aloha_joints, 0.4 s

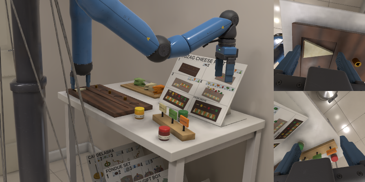R joints -16 47 69 0 -115 16, 648 -50 241, 0 0 -100, 0 -100 0, 94. L joints 94 3 101 0 -104 24, 53 587 45, 0 0 -100, 88 47 0, 85. Torso joints 782. Base. Camera 131 -1271 520, 13 96 -26, 99 -13 2
[1.640, 0.051, 1.771, -0.004, -1.822, 0.420, 0.90, -0.284, 0.812, 1.199, 0.000, -2.010, 0.284, 1.00, 0.782, 0.000, 0.000, 0.000]

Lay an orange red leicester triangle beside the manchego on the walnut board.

[1.495, 0.035, 1.834, -0.004, -1.867, 0.178, 0.90, -0.284, 0.813, 1.197, 0.000, -2.009, 0.284, 1.00, 0.782, 0.000, 0.000, 0.000]
